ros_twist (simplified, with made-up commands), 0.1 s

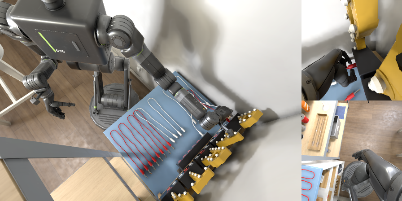R 263 -88 122, 4 69 -72, 53 -62 -58, 96, tips 15 -12 123, 21 106 124, 4 106 125, -13 107 122, -28 104 102. L 191 815 100, 4 45 -89, 79 -57 -24, 8, tips 16 -31 105, 18 -64 107, 7 -45 63, -10 -43 56, -22 -42 51. Base. Camera 449 380 940, -35 -1 -94, -11 99 3

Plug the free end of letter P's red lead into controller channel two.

right_twist: {linear: {x: 0.000, y: 0.000, z: 0.000}, angular: {x: 0.00, y: 0.00, z: 0.00}}
right_gripper: {position: 0.096}
right_thumb: {thumb_x: 0.000, thumb_y: 0.000, thumb_z: 0.000}
right_index: {index_x: 0.000, index_y: 0.000, index_z: 0.000}
right_middle: {middle_x: 0.000, middle_y: 0.000, middle_z: 0.000}
right_ring: {ring_x: 0.000, ring_y: 0.000, ring_z: 0.000}
right_little: {little_x: 0.000, little_y: 0.000, little_z: 0.000}
left_twist: {linear: {x: 0.000, y: -0.020, z: 0.023}, angular: {x: 0.00, y: 0.00, z: 0.00}}
left_gripper: {position: 0.007}
left_thumb: {thumb_x: 0.000, thumb_y: 0.000, thumb_z: 0.000}
left_index: {index_x: 0.000, index_y: 0.000, index_z: 0.000}
left_middle: {middle_x: 0.000, middle_y: 0.002, middle_z: 0.018}
left_ring: {ring_x: 0.000, ring_y: 0.000, ring_z: 0.000}
left_little: {little_x: -0.001, little_y: 0.006, little_z: 0.016}
cmd_vel: {linear: {x: 0.000, y: 0.000}, angular: {z: 0.00}}
